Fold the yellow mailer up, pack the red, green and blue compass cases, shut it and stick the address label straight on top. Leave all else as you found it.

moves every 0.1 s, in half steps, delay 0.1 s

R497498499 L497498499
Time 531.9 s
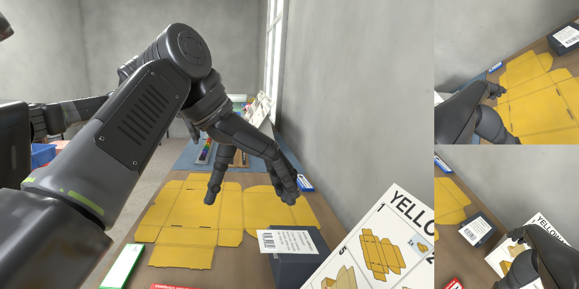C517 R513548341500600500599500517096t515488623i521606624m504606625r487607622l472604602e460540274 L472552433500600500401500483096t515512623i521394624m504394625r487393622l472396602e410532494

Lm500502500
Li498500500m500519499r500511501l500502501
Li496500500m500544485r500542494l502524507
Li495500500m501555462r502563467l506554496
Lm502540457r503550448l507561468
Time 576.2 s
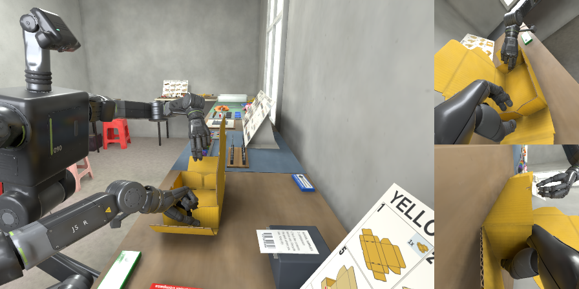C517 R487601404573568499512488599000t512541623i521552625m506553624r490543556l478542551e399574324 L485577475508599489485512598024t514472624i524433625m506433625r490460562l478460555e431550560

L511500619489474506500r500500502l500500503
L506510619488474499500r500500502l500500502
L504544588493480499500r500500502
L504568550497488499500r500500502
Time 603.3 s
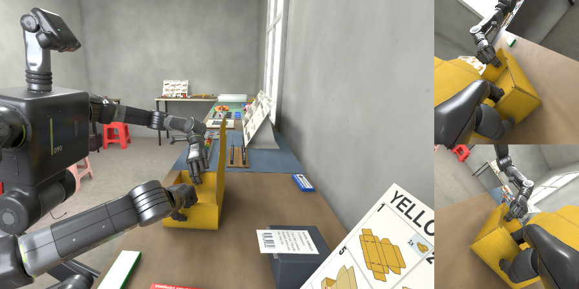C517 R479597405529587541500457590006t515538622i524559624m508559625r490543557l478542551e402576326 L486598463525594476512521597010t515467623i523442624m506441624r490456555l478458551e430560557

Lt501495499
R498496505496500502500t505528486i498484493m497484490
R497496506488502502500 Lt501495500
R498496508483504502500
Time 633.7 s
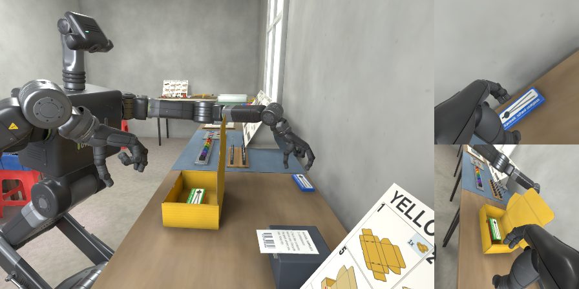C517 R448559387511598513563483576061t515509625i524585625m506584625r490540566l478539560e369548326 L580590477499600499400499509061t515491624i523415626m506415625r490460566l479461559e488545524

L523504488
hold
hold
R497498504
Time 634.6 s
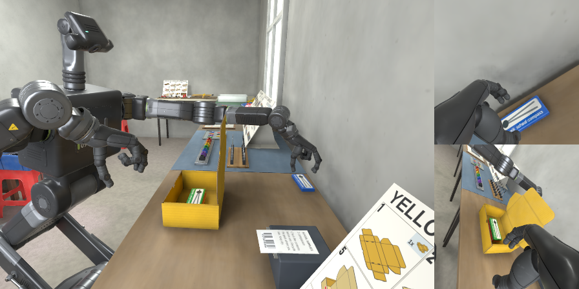C517 R448559387511598513563483576061t515509625i524585625m506584625r490540566l478539560e369548326 L585591475500600500400500503061t515491624i523415626m506415625r490460566l479461559e489544511

hold
hold
L499520503500498500500
L500546504
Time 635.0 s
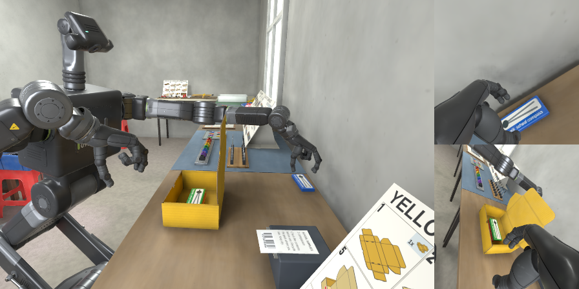C517 R448559388511598513563483576061t515509625i524585625m506584625r490540566l478539560e369548326 L585591475500600500400500503061t515491624i523415626m506415625r490460566l479461559e489544511

L499560503500498500500
L502554504
L500530504
R498498501
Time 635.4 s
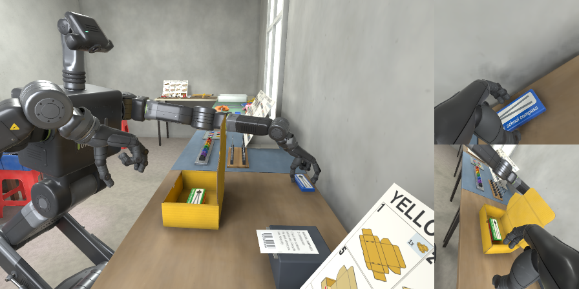C517 R448559388511599513563483576061t515509625i524585625m506584625r490540566l478539560e369548326 L585603476499600500400499501061t515491624i523415626m506415625r490460566l479461559e489549508

L496498502
hold
L498498501t500497500i500502500m500503500
Lt500495500i500504500m500505500
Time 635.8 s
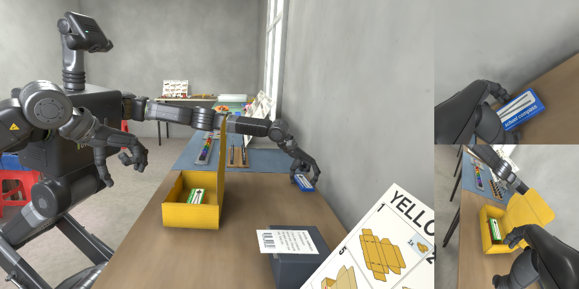C517 R448559388511598513563483576061t515509625i524585625m506584625r490540566l478539560e369548326 L585604476500600500400500501061t515491624i523415626m506415625r490460566l479461559e488549508

Lt500495500i500504500
Lt500495500i500504500m500505500
Lt500496500i500505500m500505500
Lt500496500i500505500m500505500
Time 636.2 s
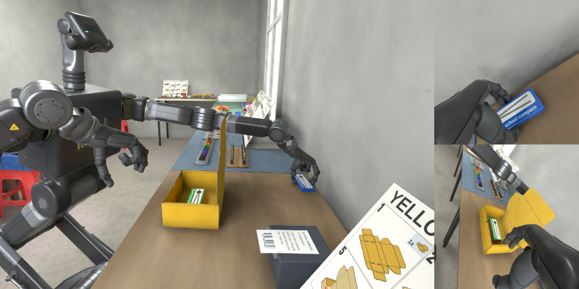C517 R448559388511598513563483576061t515509625i524585625m506584625r490540566l478539560e369548326 L585604475500600500400500501050t515486624i523419626m506421625r490460566l479461559e488549507

Lt500496500i500505500m500504500
Lt500501500i500505500m500499500
Li500505500m500499500
Lt500495500i500502500m500502500
Lt501485498i500505499m500507499r500499498l500499498
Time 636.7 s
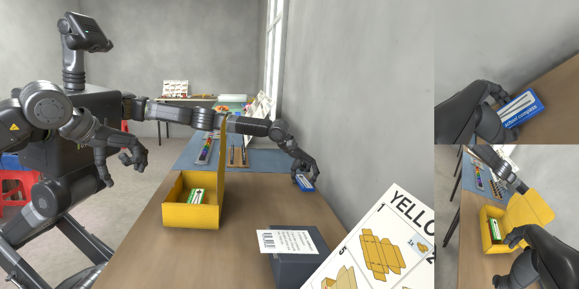C517 R448559388511598513563483576061t515509625i524585625m506584625r490540566l478539560e369548326 L585604476500600500400500501047t515486624i524424626m506423625r490460566l479461559e488549507

Lt502476495i499509498m500511497r500500497l501500497
Lt502476495i499511498m500511497r500500497l501499497
Lt502476495i499513498m499512497r500500497l501499497
Lr500500497
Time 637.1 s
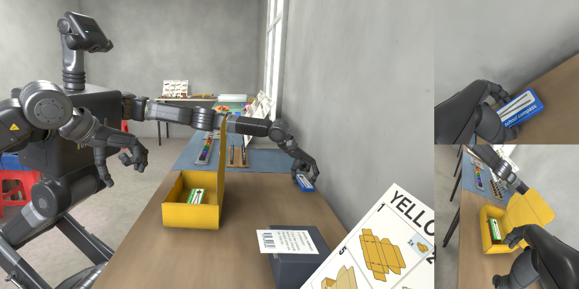C517 R448559388511598513563483576061t515509625i524585625m506584625r490540566l478539560e369548326 L585604476500600500400500501042t515482624i524424625m507424625r490460563l479461557e488549507

Lr500500497l500500498
Lm500512497r500500497l500500498
hold
Lr500499497l500499498
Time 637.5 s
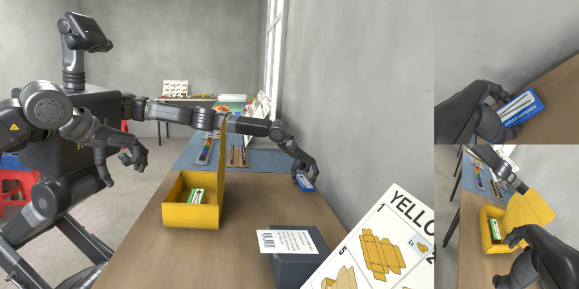C517 R448559388511598513563483576061t515509625i524585625m506584625r490540566l478539560e369548326 L585604476500600500400500501042t515482624i524425626m506425625r490460559l479460554e488549507

L496498502
L495498503
Lr499499499l500499499
hold
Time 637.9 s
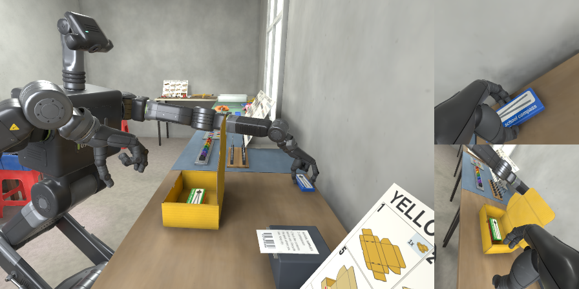C517 R448559388511598513563483576061t515509625i524585625m506584625r490540566l478539560e369548326 L585604476500600500400500501042t515482624i524425626m506425625r490459557l478459552e489549508

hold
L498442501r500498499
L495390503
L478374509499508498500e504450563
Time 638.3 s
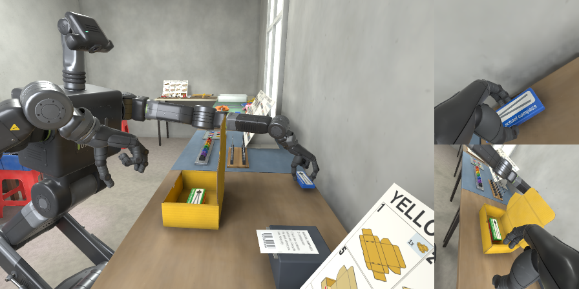C517 R448559388511599513563483576061t515509625i524585625m506584625r490540566l478539560e369548326 L585596476500600500400500501042t515482624i524425626m506425625r490457556l478458551e489548509

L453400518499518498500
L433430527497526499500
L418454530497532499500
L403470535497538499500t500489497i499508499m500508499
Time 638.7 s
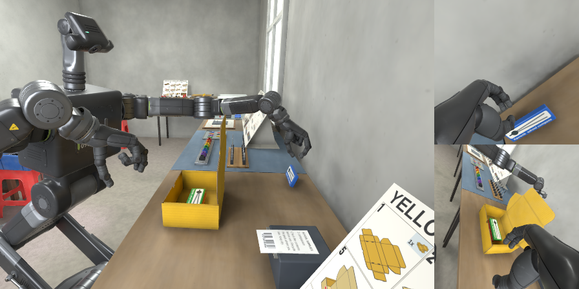C517 R448559388511598513563483576061t515509625i524585625m506584625r490540566l478539560e369548326 L575577479502600499401502515011t517462620i523436624m506435622r490457556l478458551e488541528

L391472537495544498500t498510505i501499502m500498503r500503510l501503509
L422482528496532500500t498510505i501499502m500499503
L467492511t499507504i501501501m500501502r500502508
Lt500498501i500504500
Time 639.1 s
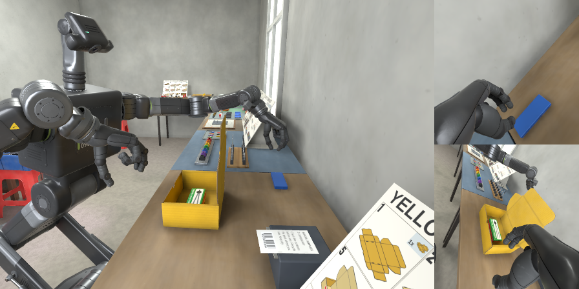C517 R448559388511598513563483576061t515509625i524585625m506584625r490540566l478539560e369548326 L558573486503600496408504538015t515467624i524437625m506436625r490460565l479461559e480543551

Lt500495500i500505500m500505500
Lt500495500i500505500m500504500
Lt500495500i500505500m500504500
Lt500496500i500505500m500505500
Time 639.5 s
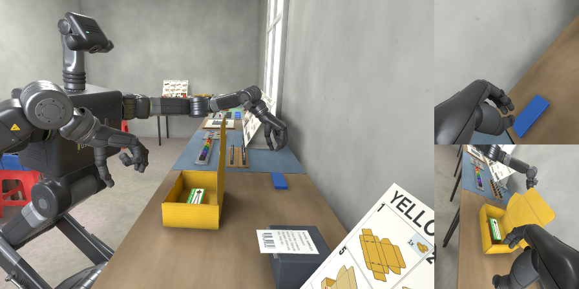C517 R448559388511599513563483576061t515509625i524585625m506584625r490540566l478539560e369548326 L558573485502600496408503538004t515462624i524443625m506442625r490460566l479461560e480543551

L500504500500498500500t500506500i500495500m500497500
L504524495501490502500t500513500i500488500m500490500
L508542489503484501500t500518500i500485500m500484500
L510550488503482501500t500518500i500482500m500482500
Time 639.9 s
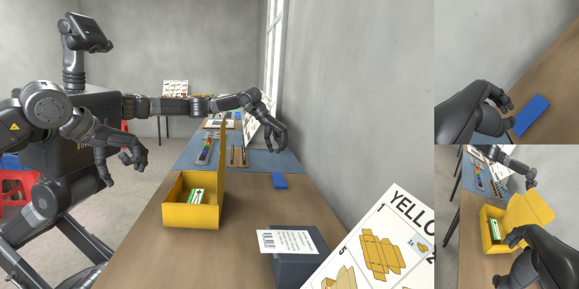C517 R448559388511599513563483576061t515509625i524585625m506584625r490540566l478539560e369548326 L559576485501600497406502534016t515469625i524438625m506437625r490460566l479461560e480544550

L511550490503482501500t500518500i500482500m500482500
R498498501 L511548490503480501500t500516500i500484500m500485500
L511548490503480501500
L510548488501482502500
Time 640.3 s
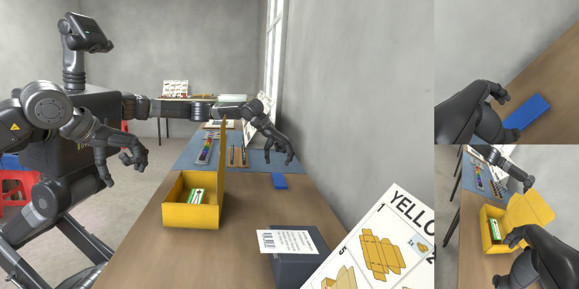C517 R448559388511599513563483576061t515509625i524585625m506584625r490540566l478539560e369548326 L561587482501600499402501521059t515490625i524416626m506416625r490460566l479461560e482548546

L509544491501484502500
L503524494
L499506498502496499500
hold
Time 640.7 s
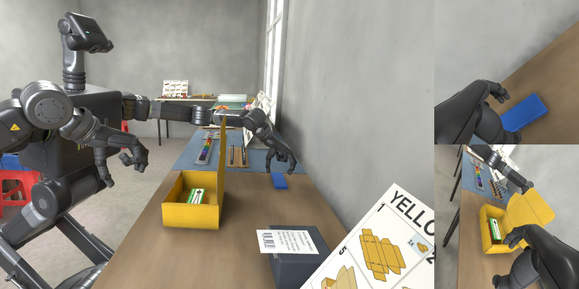C517 R448559388511599513563483576061t515509625i524585625m506584625r490540566l478539560e369548326 L563595480500600500401500512064t515493625i524414626m506414625r490460566l479461560e483551541

L498496501
hold
hold
L500496500
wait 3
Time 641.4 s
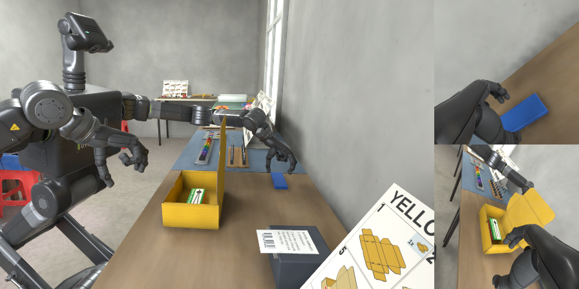C517 R448559388511599513563483576061t515509625i524585625m506584625r490540566l478539560e369548326 L563595480500600500401500511064t515493625i524414626m506414625r490460566l479461560e483551540

L499514503
L499532503500498500500
L499542503e499512498
L498536501500498500500
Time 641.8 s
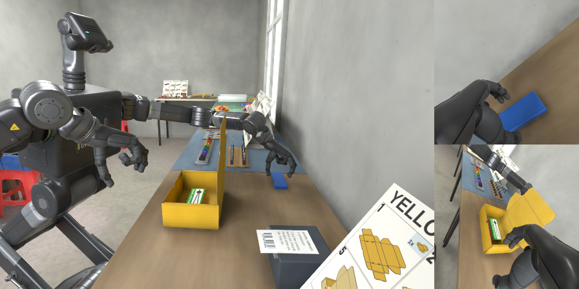C517 R448559388511599513563483576061t515509625i524585625m506584625r490540566l478539560e369548326 L563599480500600500401500511064t515493625i524414626m506414625r490460566l479461560e483553540

L499520503
L498506501
hold
hold
hold
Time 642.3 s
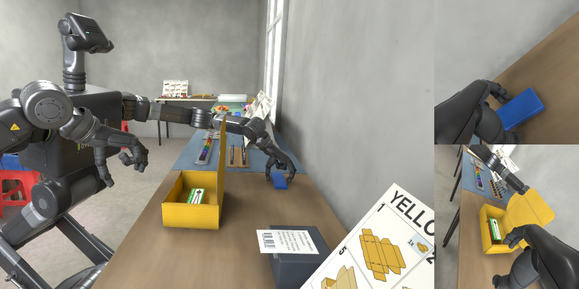C517 R448559388511598513563483576061t515509625i524585625m506584625r490540566l478539560e369549326 L563603481500600500401500510064t515493625i524414626m506414625r490460566l479461560e483554540

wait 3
L498498501
hold
hold
Lt500495500i500504500m500505500
hold
Li500505500m500505500
Lt500496500i500505500m500505500
Lt500496500i500505500m500505500
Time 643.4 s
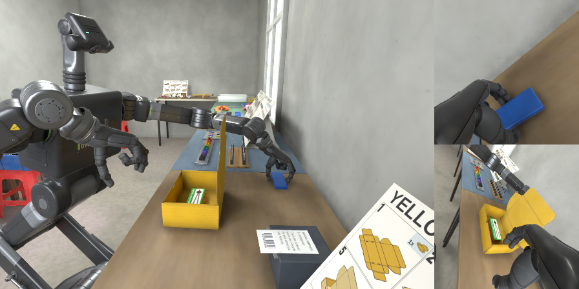C517 R448559388511598513563483576061t515509625i524585625m506584625r490540566l478539560e369549326 L563603481500600500401500510055t515489625i524418626m506419625r490460566l479461560e483554540

Li500505500m500505500
Lt500496500i500505500m500505500
Lt500496500i500505500m500505500
Lt499500500i500501500m501500500
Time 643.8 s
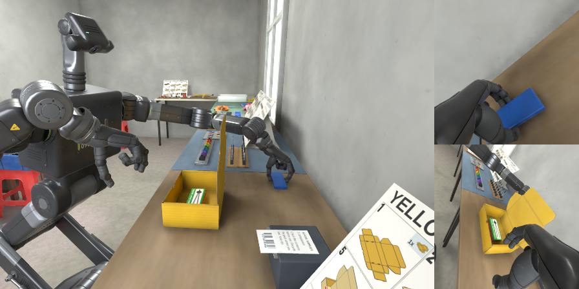C517 R448559388511598513563483576061t515509625i524585625m506584625r490540566l478539560e369549326 L563603481500600500401500510046t515486625i524424626m506424625r490460566l479461560e483554540

Lt500491499i500504499m500503499r500500499l500500499
Lt501482497i499508499m500507498r500500497l500500497
Lt502475495i499511498m499511497l501500497
Lt502477495r500500497
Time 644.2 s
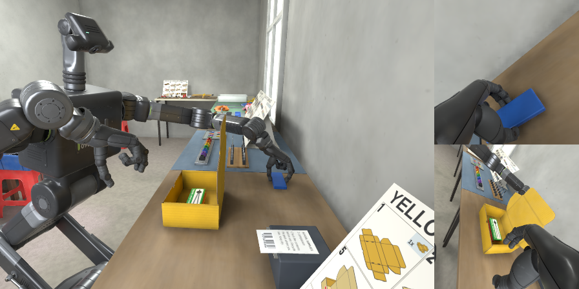C517 R448559388511598513563483576061t515509625i524585625m506584625r490540566l478539560e369549326 L563603481500600500401500510044t515484625i524426625m506425625r490460565l479461559e483554540

Lt502476494i499514497m499513496r500500497l501499497
Lt502476495
Lr500500497l500500498
Lr500499497l500500498
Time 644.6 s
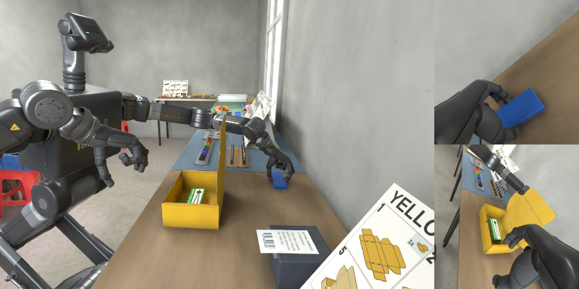C517 R448559388511598513563483576061t515509625i524585625m506584625r490540566l478539560e369549326 L563603481500600500401500510042t515483624i524426625m506426625r490460561l479460555e483554540

L498468501
L498418501m500512497r500499498l500499498
L488384504499504498500
L471386513497512499500
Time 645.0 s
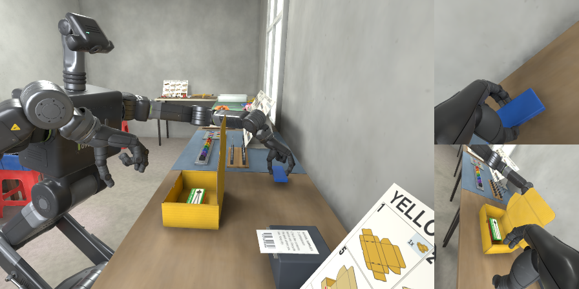C517 R448559388511599513563483576061t515509625i524585625m506584625r490540566l478539560e369549326 L563593481500600500401500510042t515484624i524426625m506426625r490459558l479460553e483552541

L447406524497524499500r500499499l500499499e477464560
L420430538496536497500e457474586
L400448546495546496500e439484603
L389456552495554496500r499499499l500499499e425488606
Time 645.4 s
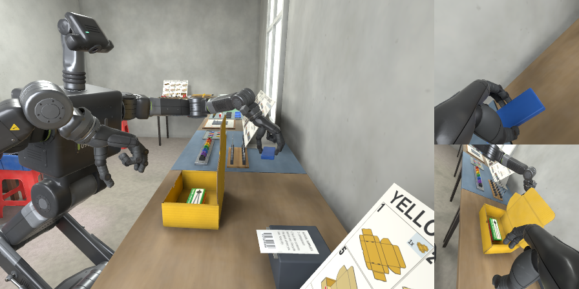C517 R448559388511598513563483576061t515509625i524585625m506584625r490540566l478539560e369548326 L550575486502600498405503530042t515484624i524426625m506426625r490458557l478459552e479544553

L384460550495556498500e420486597
L382460547495556498500e413482589
L378460540494556497500
L381458531494556497500
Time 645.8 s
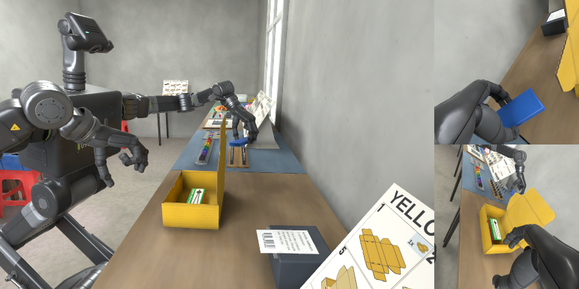C517 R448559388511599513563483576061t515509625i524585625m506584625r490540566l478539560e369549326 L526567497504600493424508564042t515484624i524426625m506426625r490457556l478458551e462541574

L382462513495556498500
L387470487495556498500
L395482456494556497500
L402490430494556497500
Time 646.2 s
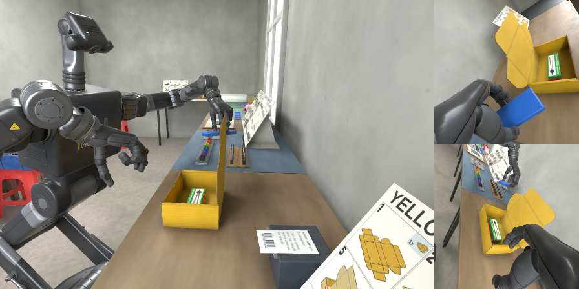C517 R448559388511598513563483576061t515509625i524585625m506584625r490540566l478539560e369549326 L502560497504599488455513589042t515484624i524426625m506426625r490457556l478458551e447537584

L405494415495556498500
L407498409495556498500
L428498427495544498500e547508468
L462498463497522499500
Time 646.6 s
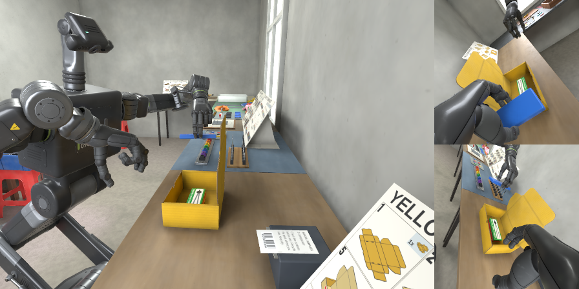C517 R448559388511599513563483576061t515509625i524585625m506584625r490540566l478539560e370549326 L482559480501599483494517598042t515484624i524426625m506426625r490457556l478458551e453539581

hold
hold
Lt503475494i498513497r500499500
hold
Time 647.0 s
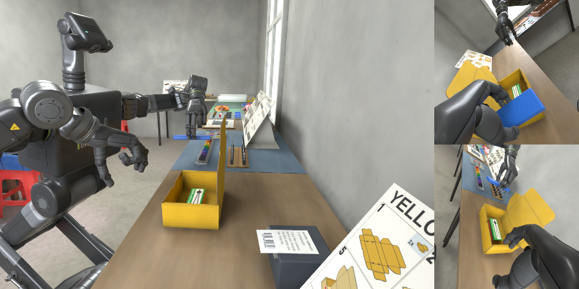C517 R448559388511599513563483576061t515509625i524585625m506584625r490540566l478539560e369548326 L479559478500599483499517599042t515484624i524426625m506426625r490457556l478458551e456539578

hold
L501498497
hold
hold
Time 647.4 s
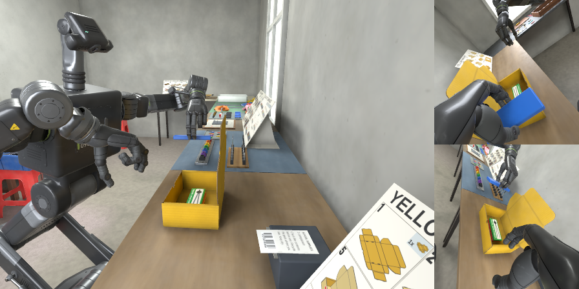C517 R448559388511599513563483576061t515509625i524585625m506584625r490540566l478539560e369548326 L480559477500598483499517598042t516484624i524426625m506426625r490457556l478458551e456539578

hold
L498498501 B498497505
B493490518
R496498497 B487480536
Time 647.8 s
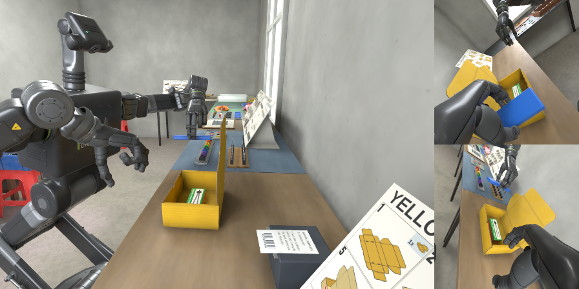C517 R449559388511599513562483576061t515509625i524585625m506584625r490540566l478539560e370548326 L479559478500598483498517598042t516484624i524426625m506426625r490457556l478458551e456539578

B482471551
B479466557
B479467556
B482473547
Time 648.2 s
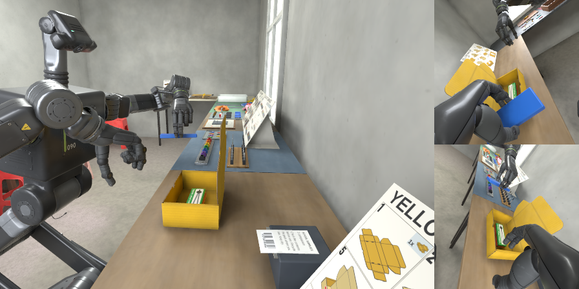C517 R447559390509598515550483585061t515509625i524585625m506584625r490540566l478539560e378548318 L464558483503598483483517597042t516484624i524426625m506426625r490457556l478458551e429539580

Lt501475495 B489482531
R506498506 B496493513
hold
hold
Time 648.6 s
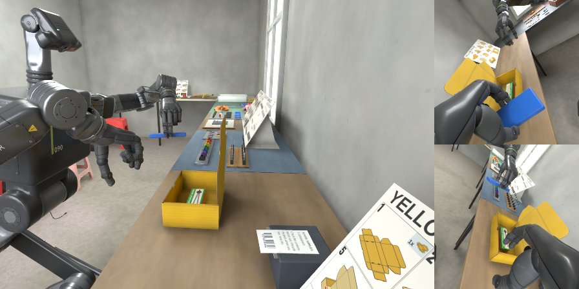C517 R447559391508598516543482588061t515509625i524585625m506584625r490540566l478539560e385548313 L456558485505599483476517595042t516484624i524426625m506426625r490457556l478458551e409539578

hold
hold
hold
hold
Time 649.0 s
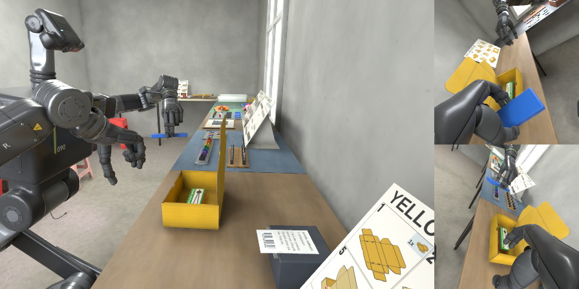C517 R447559391508599515543483588061t515509625i524585625m506584625r490540566l478539560e385548313 L457559486504598483476517595042t516484624i524426625m506427625r490457556l478458551e410539578

hold
L503500496500496500500
L517510468504478503500
L533522435506458506500
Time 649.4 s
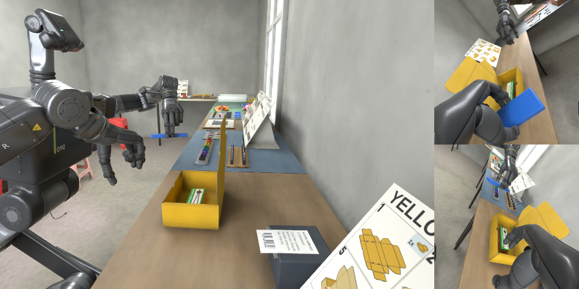C517 R447559391508599515543483588061t515509625i524585625m506584625r490540566l478539560e385548313 L457559485505599484473517595042t516484624i524426625m506427625r490457556l478458551e410539578

L543526418506448506500
L546524417505444504500
L546524417505442504500
L545526418505442504500
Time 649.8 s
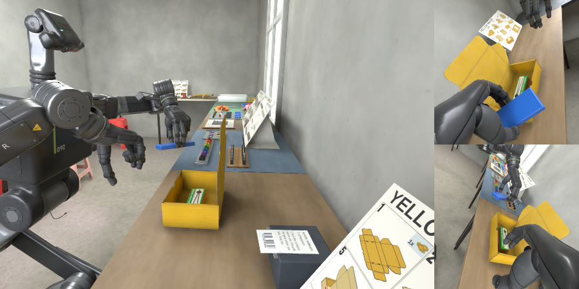C517 R447559391508599515544483588061t515509625i524585625m506584625r490540566l478539560e385548313 L466565468504599490439511579042t516484624i524426625m506427625r490457556l478458551e428541568

L545526418505444504500
L545526418505444504500
L546526419506444503500e577494376
L546526419506442503500e566492368
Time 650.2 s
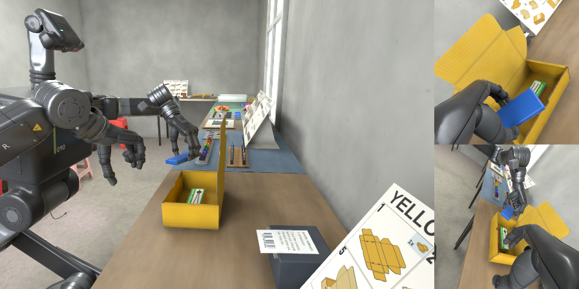C517 R447559391508599515544483588061t515509625i524585625m506584625r490540566l478539560e385548313 L476571451503600495413505548042t516484624i524426625m506427625r490457556l478458551e447542547

L546524419506444503500e551496366
L541524424505448504500e536500372
L523514454504466503500
hold
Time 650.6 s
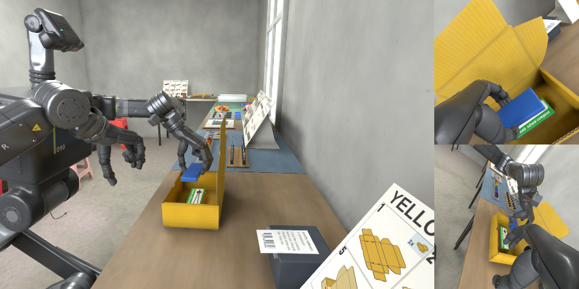C517 R447559391508598516544483588061t515509625i524585625m506584625r490540566l478539560e385548313 L485577435500600500401500513042t516484624i524426625m506427625r490457556l478458551e458542519

L500498504
hold
hold
Lt500475495m500512496
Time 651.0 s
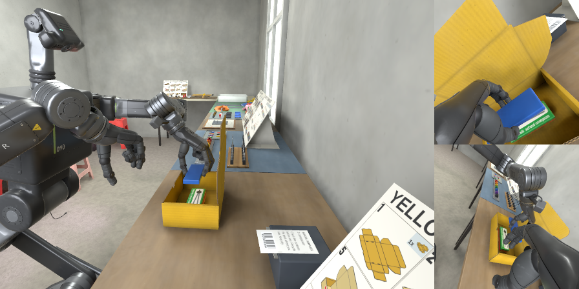C517 R447559391508599515543483588061t515509625i524585625m506584625r490540566l478539560e385548313 L485577434500600500401500510042t516484624i524426625m506427625r490457556l478458551e459541516

L500518500
L502552504
L502578504
L500586504
